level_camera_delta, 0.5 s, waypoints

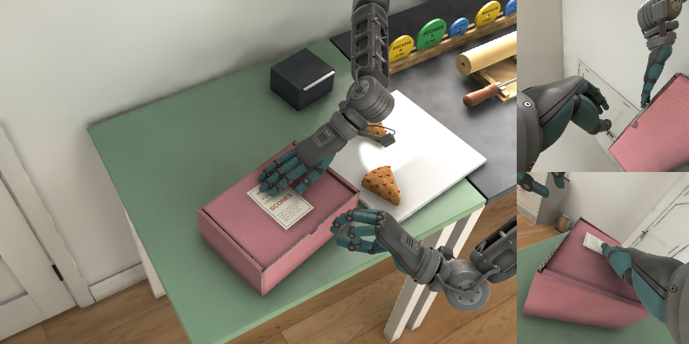R 94 947 711, -21 97 -12, -85 -24 -47, 29, tips 55 104 75, 27 143 97, 9 153 102, -16 144 98. L 143 857 534, -90 39 21, 29 88 -38, 19, tips 15 -30 124, 24 -63 125, 6 -63 125, -10 -41 66. Base. Camera 1009, 0 79 62, 100 1 0

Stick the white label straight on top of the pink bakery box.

R522508481502502496486t500500500i500501498m492490510r497498502 L515492485500500500501t500500500i500500500m500500500r500500499 B500500500
